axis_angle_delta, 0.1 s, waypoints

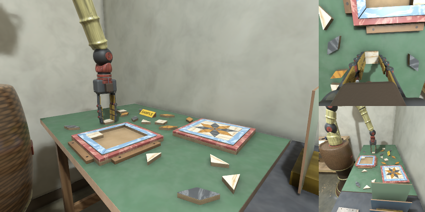R 494 156 847, 0 1 -100, -100 -6 0, 44. Camera 206 -588 1059, 62 76 -20, 77 -63 0

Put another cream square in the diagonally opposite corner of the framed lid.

position: 0.1 -0.1 1.1; rotation: -0.36 -0.01 0.93 0.5; gripper: 4.1
